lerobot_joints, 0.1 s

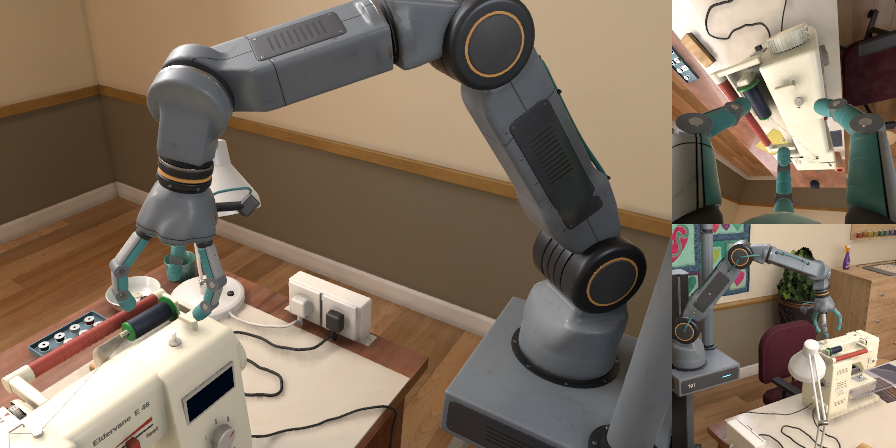R joints -48 29 77 -21 72 -101, 457 439 375, 17 16 -97, -65 76 1, 80, tips 0 -50 147, 40 23 148, -41 23 148. Torso joints 534. Camera -38 804 776, 50 -73 -46, -82 -57 1
{"j1.pos": -48.3, "j2.pos": 28.9, "j3.pos": 76.6, "j4.pos": -21.3, "j5.pos": 71.9, "j6.pos": -101.4, "grip.pos": 56, "thumb_x.pos": 0.0, "thumb_y.pos": -49.6, "thumb_z.pos": 147.2, "index_x.pos": 40.4, "index_y.pos": 23.4, "index_z.pos": 147.6, "middle_x.pos": -41.0, "middle_y.pos": 23.5, "middle_z.pos": 147.6, "t1.pos": 534.4}

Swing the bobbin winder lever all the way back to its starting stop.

{"j1.pos": -47.7, "j2.pos": 22.5, "j3.pos": 86.8, "j4.pos": -18.4, "j5.pos": 55.0, "j6.pos": -100.1, "grip.pos": 100, "thumb_x.pos": 0.0, "thumb_y.pos": -81.6, "thumb_z.pos": 146.2, "index_x.pos": 71.4, "index_y.pos": 41.4, "index_z.pos": 146.6, "middle_x.pos": -71.0, "middle_y.pos": 41.5, "middle_z.pos": 146.6, "t1.pos": 534.3}
